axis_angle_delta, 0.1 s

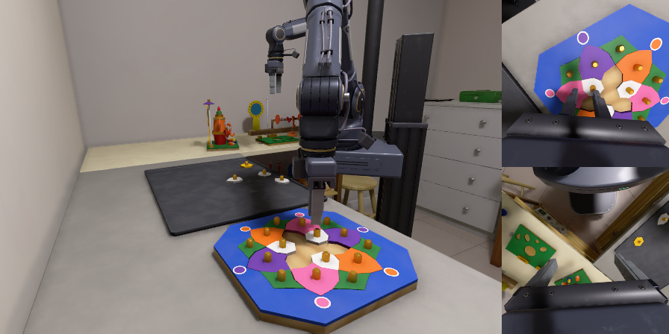R 342 -90 281, 0 0 -100, 0 100 0, 110. L 95 652 59, 0 0 -100, -24 97 0, 28. Base. Camera 56 1183 304, 29 -92 -27, -95 -30 -2

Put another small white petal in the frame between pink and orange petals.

right position: 0.0 0.0 0.0; rotation: 0.89 -0.45 0.03 0.1
left position: 1.5 -3.7 0.5; rotation: -0.01 0.00 1.00 6.3
base: 0.0 0.0 0.0
